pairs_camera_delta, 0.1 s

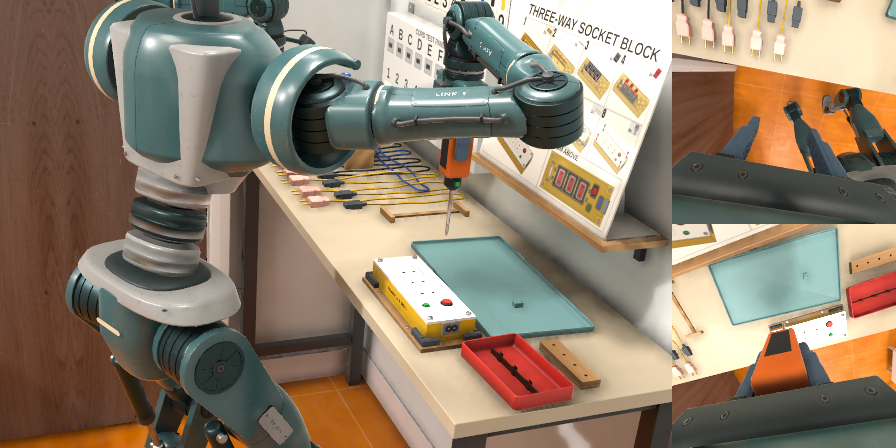R 197 -125 1531, -6 92 39, 27 39 -88, 42. L -137 -217 1809, -5 92 40, 28 40 -88, 66. Base. Camera 732, 6 -92 -39

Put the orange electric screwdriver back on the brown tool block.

R: position x=+0 y=-1 z=-1 rotation rx=+0.0 ry=+0.0 rz=-0.1 grip=-13 | L: position x=+0 y=+0 z=+0 | base forward=+20 left=+34 turn_left=+6.1
